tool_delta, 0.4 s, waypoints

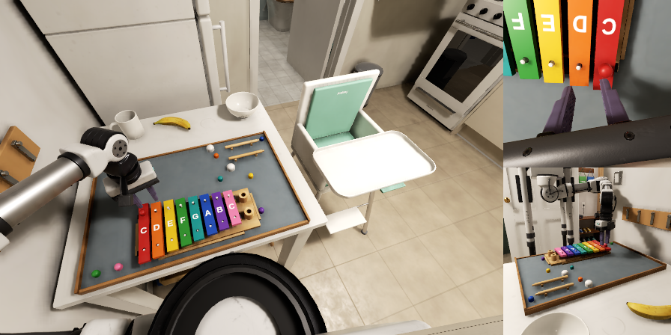R -300 547 312, 0 100 0, -84 0 -54, 33. Base. Camera 646, 0 79 62, 100 0 0

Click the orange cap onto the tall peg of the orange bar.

R446365509 B500500500
